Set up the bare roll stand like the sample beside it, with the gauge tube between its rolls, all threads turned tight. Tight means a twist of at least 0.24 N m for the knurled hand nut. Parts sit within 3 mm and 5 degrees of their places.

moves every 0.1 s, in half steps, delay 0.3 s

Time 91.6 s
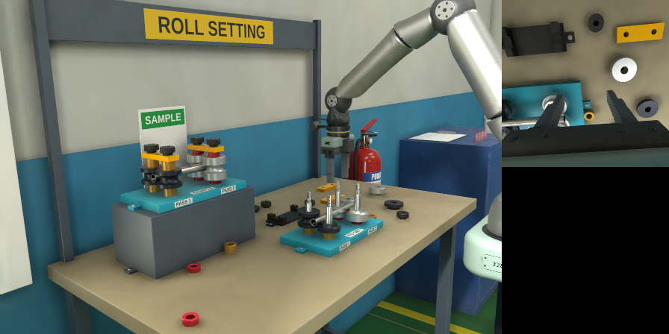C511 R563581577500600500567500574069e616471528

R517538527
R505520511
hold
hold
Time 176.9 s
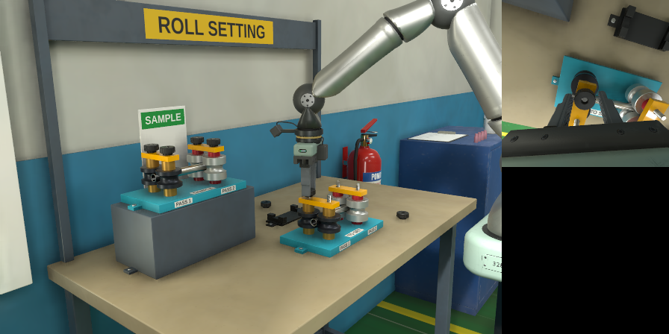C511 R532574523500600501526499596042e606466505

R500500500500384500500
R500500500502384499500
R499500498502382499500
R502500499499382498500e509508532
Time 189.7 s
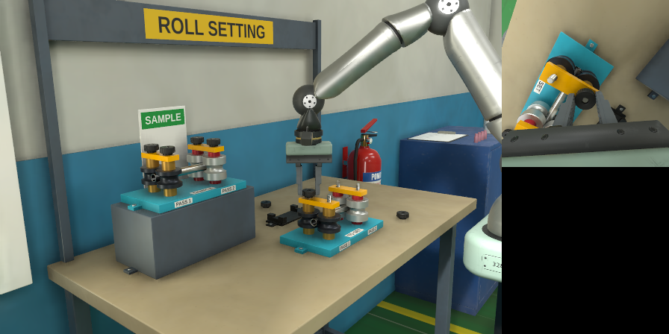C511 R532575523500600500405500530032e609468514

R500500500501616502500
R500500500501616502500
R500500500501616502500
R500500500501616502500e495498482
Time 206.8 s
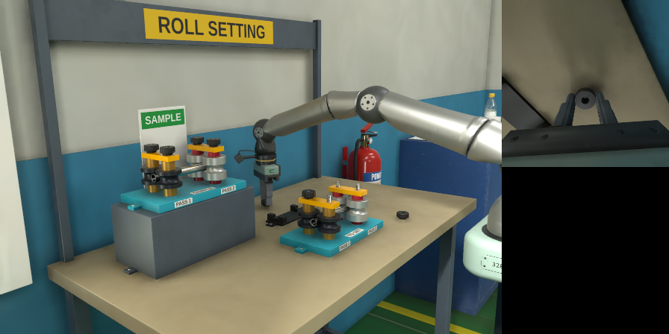C511 R509598596500600500466500594033e581518546

R554450444499440498500
R552456443499438498500
R553458445499438498500
R554460444499438498500
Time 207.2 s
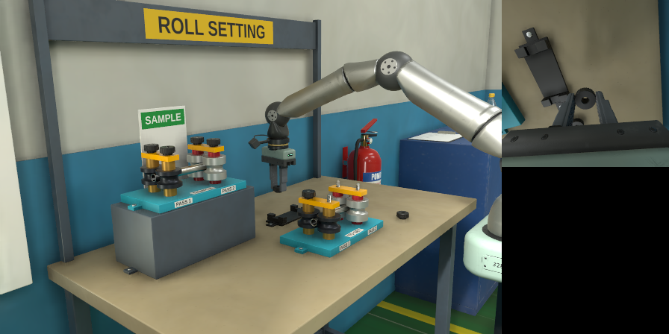C511 R520586585500600500432500573033e594496542

R553462442498438501500
R554462444498438501500
R554464444499438498500
R557466440499438498500
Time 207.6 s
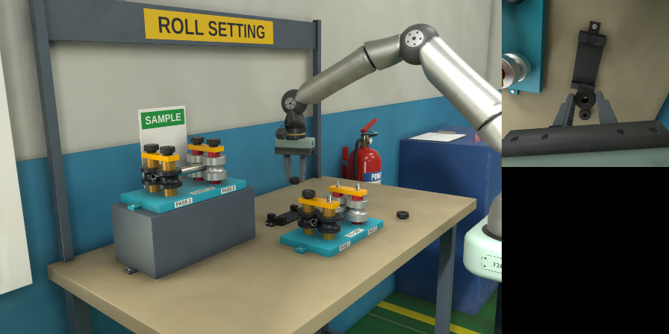C511 R532577573500600500406500533033e607481537

R559468436500440500500
R561472435500452500500e559456455
R559480436499466498500
R545498452499482498500
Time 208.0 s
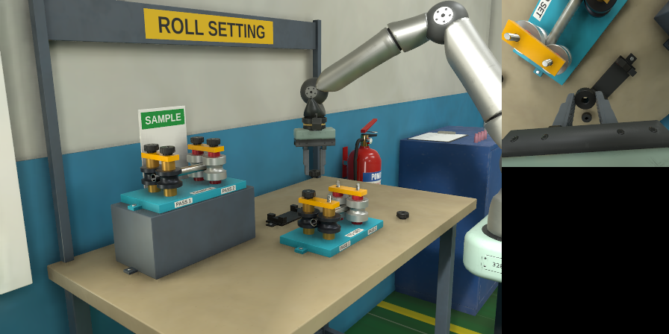C511 R545569560500600500401500486033e620470528

R528512470
R513512487
hold
hold
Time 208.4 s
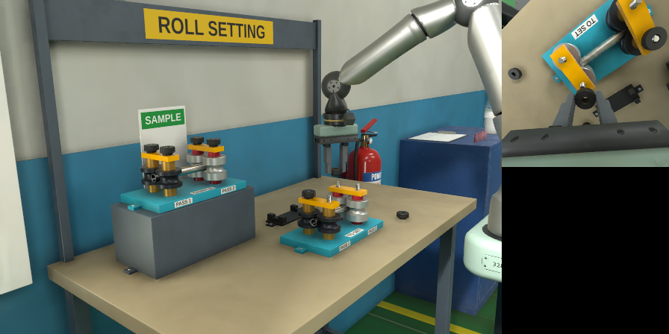C511 R555568549500600500405500470033e627464520

hold
hold
hold
R498504501
R498508501
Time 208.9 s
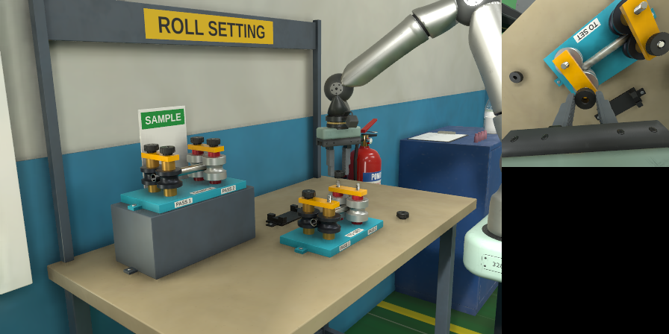C511 R556569548500600500404500471033e628464520

R500510500
R500510500
R500510500
R500510500
R500508500498500501500
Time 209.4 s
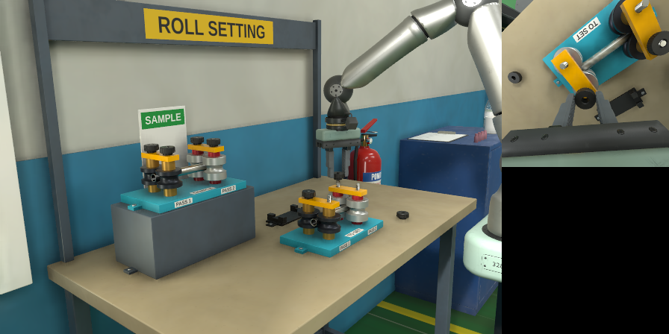C511 R556570549500600500404500471033e627464520

R500508500
R500510500
R500510500
R500508500
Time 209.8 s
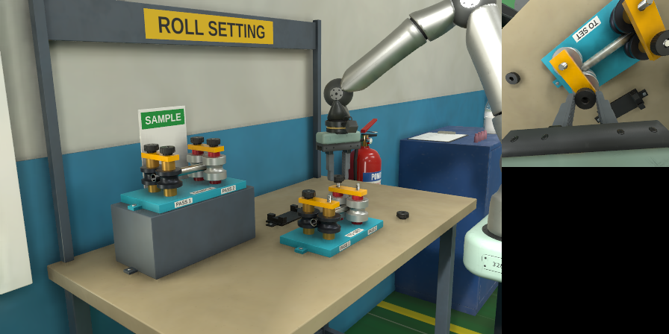C511 R556572549500600499404500471033e626465522

R500500500
hold
hold
hold
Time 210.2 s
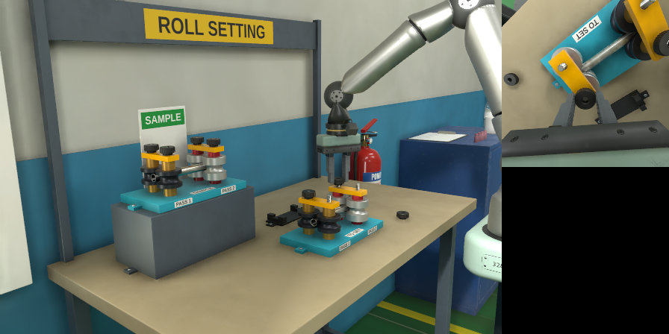C511 R556574549500600499404500471032e626465522

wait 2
R500500500501550502500
R500502500503600501500
R500502500503616501500
R499502498500616500500
R499502498500616500500
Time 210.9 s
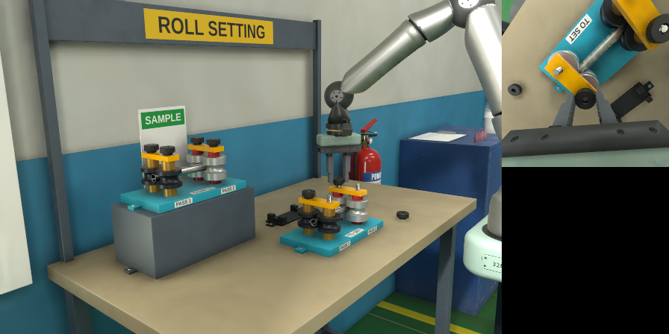C511 R556574549500600500400500508032e625464519

R499502498500616500500e491498487
R499502498498618501500
R499502498501618502500
R499502498500616500500
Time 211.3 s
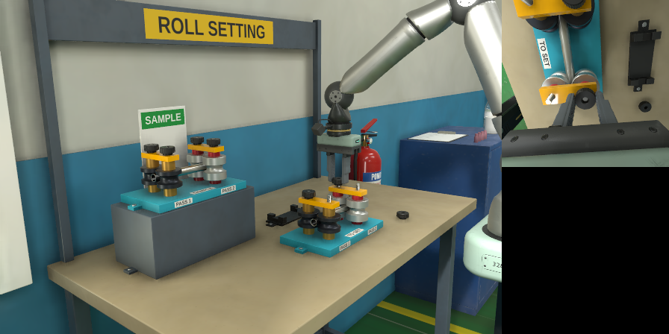C511 R556574549500600500443500582032e622463515

R499502498498616501500
R497502499500616500500
R497502499500616500500e492500491
R497502499499618503500
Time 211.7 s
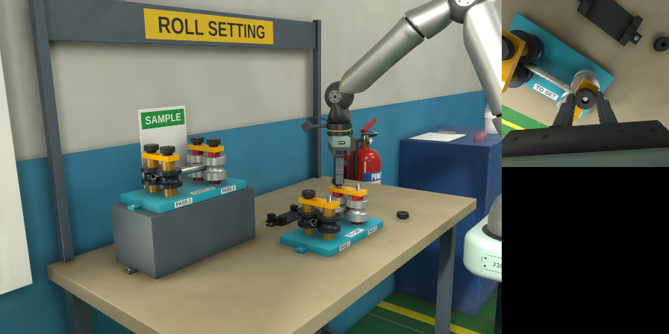C511 R556574549500600500529500596032e620463511

R497502499499618503500
R497502499500616500500
R497502499498616501500
R497502499499618503500
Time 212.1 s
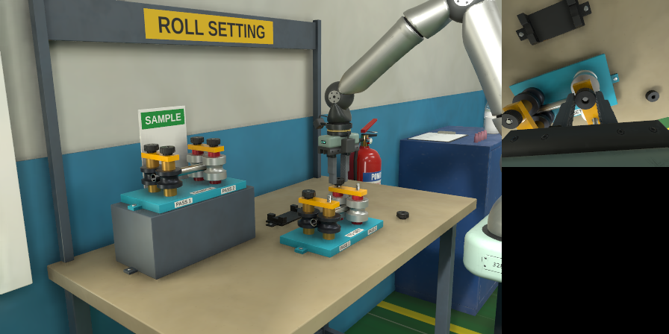C511 R556574548500600500593500537032e618463508

R497502499501618502500e493500493
R497502499501616502500
R497502499501616502500
R498502501501618502500
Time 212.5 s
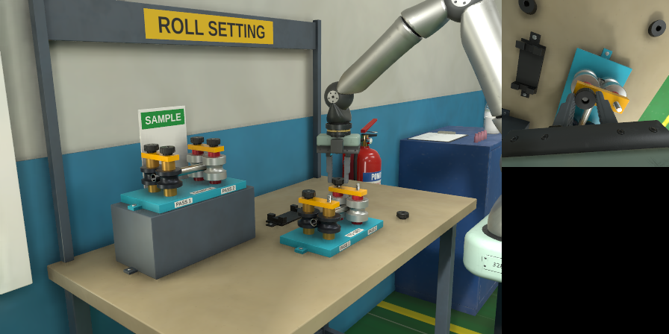C511 R556574548500600500587500450032e615463505

R498502501501610502510
R498502501501568502509
hold
R500500500
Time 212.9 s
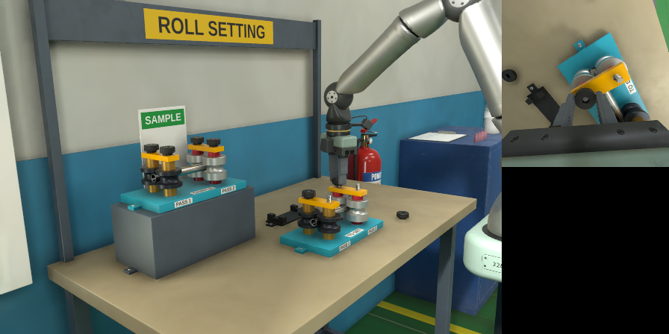C511 R556574549500600500517500401037e613463502

R500498500500492500500
R500498500500450500500
R502500499500406500500e512498516
R503500501500386500500
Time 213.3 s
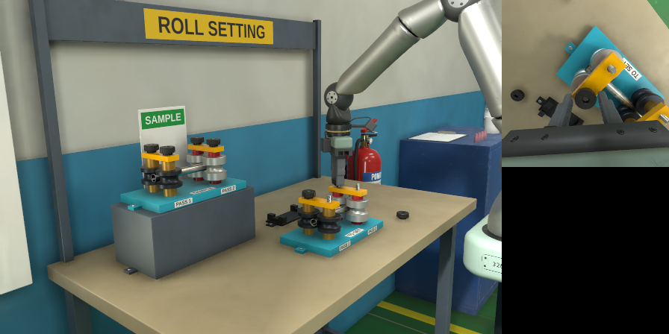C511 R555574549500600500508500400041e613463502

R501500502500384500500
R500500500500384500500
R500500500500382500500
R500500500502382499500
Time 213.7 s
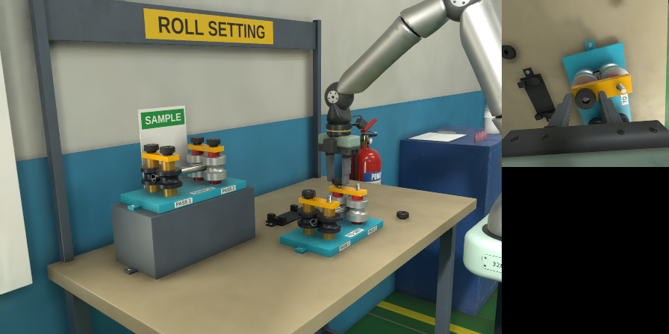C511 R556574549500600500571501429041e615463504

R499500498502384499500e511502517
R499500498499384498500
R501500502499384498500
R500500500500384500500
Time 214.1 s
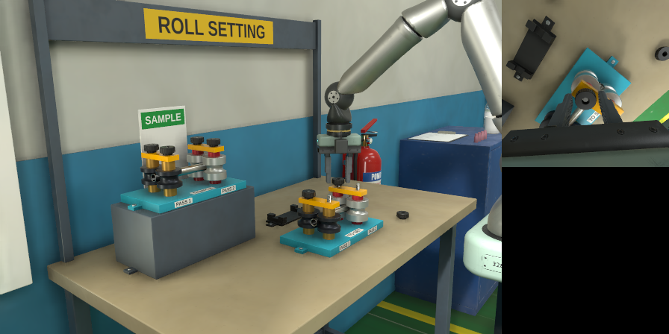C511 R555574548500600501597500522041e617463508

R500500500500384500500
R501500502500382500500
R500500500500382500500e513502520
R500500500500384500500
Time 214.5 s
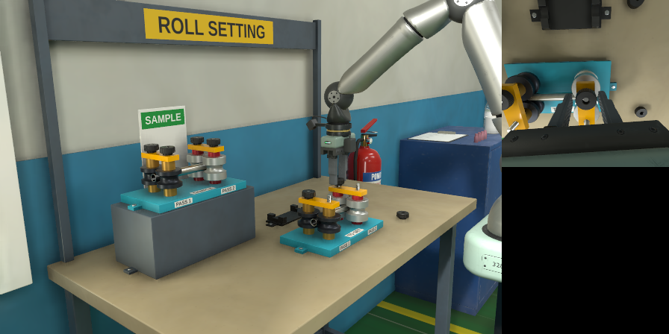C511 R556574548500600500544500590041e619463511

R500500500500384500500
R500500500500382500500
R500500500502384499500
R500502500500384500500e514504522
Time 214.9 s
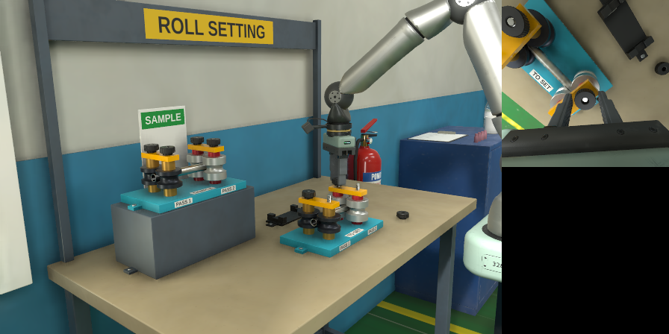C511 R555574549500600500457500590041e621463515

R500502500500382500500
R501500502500384500500
R499500498500392500500
R500500500500434500500
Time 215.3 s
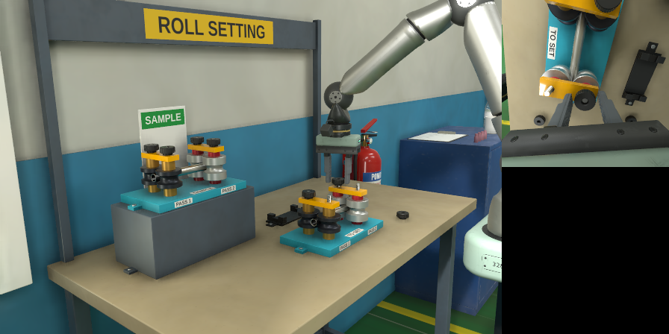C511 R556574549500600500402500522041e624464519

R501500502500478500500
hold
R500500500500500500500
R500500500500500500460
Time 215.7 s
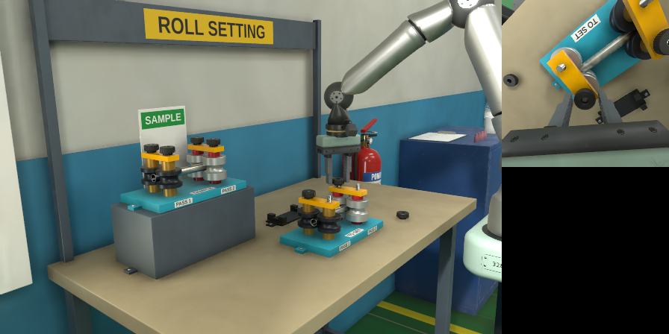C511 R556574549500600500404500471041e625465521

R500500500500504500500
R500500500500514500500
R499500498500554500500e497498492
R499500498500596500500
R499500498500614500500
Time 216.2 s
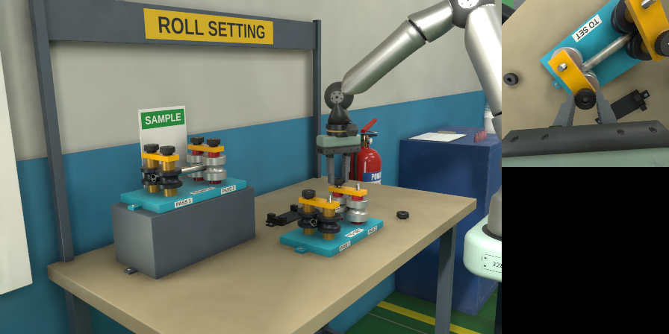C511 R556574549500600500404500473032e625465521

R497500499500616500500
R497500499501616502500
R497500499501616502500e492496484
R497500499500618500500
